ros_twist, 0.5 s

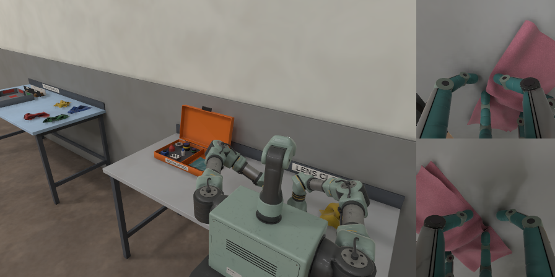R 539 71 14, -1 0 -100, -25 -97 0, 47, tips 0 -34 145, 26 15 144, -26 15 144. L 436 165 13, 1 0 -100, 95 31 1, 32, tips 0 25 144, 21 -12 144, -21 -12 144. Base. Camera -547 -220 966, 72 54 -43, 60 -80 1

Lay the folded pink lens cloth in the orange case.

right_twist: {linear: {x: -0.004, y: 0.004, z: -0.001}, angular: {x: 0.00, y: 0.00, z: 0.00}}
right_gripper: {position: 0.036}
right_thumb: {thumb_x: 0.000, thumb_y: -0.008, thumb_z: 0.006}
right_index: {index_x: 0.015, index_y: 0.010, index_z: 0.009}
right_middle: {middle_x: -0.015, middle_y: 0.010, middle_z: 0.009}
left_twist: {linear: {x: 0.004, y: -0.005, z: 0.000}, angular: {x: 0.00, y: 0.00, z: 0.00}}
left_gripper: {position: 0.006}
left_thumb: {thumb_x: 0.000, thumb_y: -0.034, thumb_z: -0.012}
left_index: {index_x: -0.043, index_y: 0.025, index_z: -0.017}
left_middle: {middle_x: 0.043, middle_y: 0.026, middle_z: -0.019}
cmd_vel: {linear: {x: 0.000, y: 0.000}, angular: {z: 0.000}}
